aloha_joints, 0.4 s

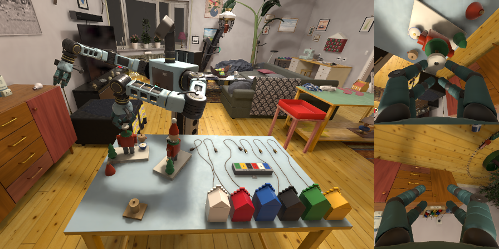R joints 112 69 -93 97 81 -86 -32, 554 -387 303, 45 -12 -88, 47 87 13, 40, tips 18 -28 131, 19 28 131, -19 27 131, -19 -27 131. L joints 84 42 -75 105 -80 88 52, 446 88 195, -6 -29 -96, 98 -19 -1, 29, tips 18 22 131, 19 -23 131, -19 -10 127, -19 11 127. Torso joints 632. Base. Camera 782 788 607, -66 -57 -49, -67 74 5
[1.474, 0.742, -1.314, 1.832, -1.404, 1.544, 0.905, 0.26, 0.018, 0.022, 0.131, 0.019, -0.023, 0.131, -0.019, -0.010, 0.127, -0.019, 0.011, 0.127, 1.963, 1.201, -1.621, 1.700, 1.422, -1.506, -0.562, 0.35, 0.018, -0.028, 0.131, 0.019, 0.028, 0.131, -0.019, 0.027, 0.131, -0.019, -0.027, 0.131, 0.632, 0.000, 0.000, 0.000]

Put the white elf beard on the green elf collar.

[1.468, 0.748, -1.316, 1.835, -1.406, 1.538, 0.901, 0.12, 0.018, 0.015, 0.128, 0.019, -0.010, 0.127, -0.019, -0.011, 0.128, -0.019, 0.011, 0.128, 1.963, 1.201, -1.621, 1.700, 1.421, -1.506, -0.562, 0.35, 0.018, -0.028, 0.131, 0.019, 0.028, 0.131, -0.019, 0.028, 0.131, -0.019, -0.027, 0.131, 0.632, 0.000, 0.000, 0.000]
